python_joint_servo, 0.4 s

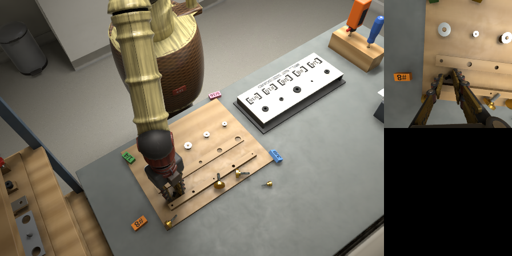R joints 20 34 24 84 0 38 -35, 624 -210 31, 0 0 -100, -27 96 0, 26. Torso joints 256. Base. Camera 1026 -256 891, -55 19 -81, 45 89 -9
arm.servo_j([0.342, 0.585, 0.415, 1.472, 0.000, 0.662, -0.614])
arm.gripper.move(0.026)
torso.move(0.256)
base.move(0.000, 0.000, 0.000)

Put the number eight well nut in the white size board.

arm.servo_j([0.342, 0.587, 0.414, 1.470, 0.000, 0.664, -0.614])
arm.gripper.move(0.000)
